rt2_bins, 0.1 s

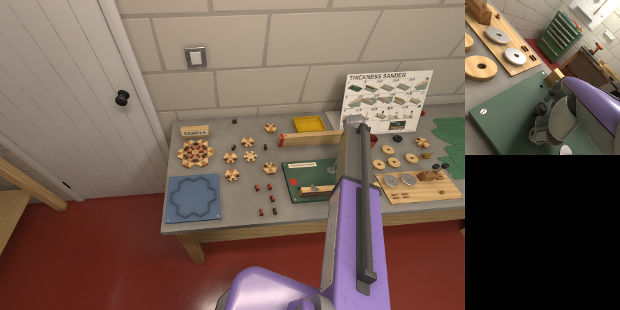R 695 -139 26, 0 0 -100, -77 -64 0, 16, tips 17 23 104, 17 72 105, 6 36 87, -9 32 78, -19 32 70. Base. Camera 27 196 831, 57 20 -80, 33 -94 0

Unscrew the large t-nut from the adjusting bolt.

0 128 128 128 128 128 128 219 128 131 128 128 126 128 128 128 128 128 128 128 128 128 128 128 128 128
